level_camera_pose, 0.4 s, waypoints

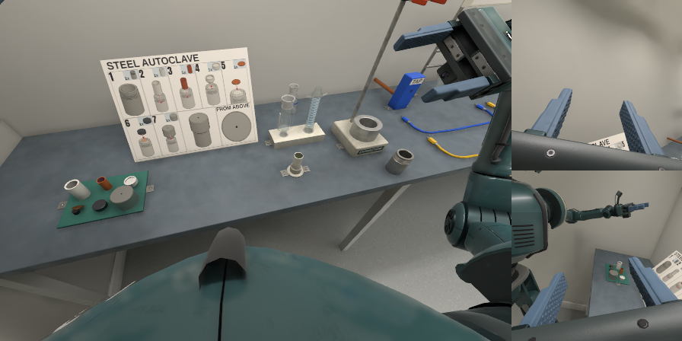R 221 115 281, -96 8 -26, -27 -42 87, 76. L -369 42 343, 36 -37 86, 93 18 -31, 60. Base. Head -7 49. Camera 492, 0 76 65, 100 0 0
R555529320404508474473458587076 L408511336536463586593518469060 B500500500 E500500

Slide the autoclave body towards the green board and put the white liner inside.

R573545330406488467481437575076 L407519339562491578569553451060
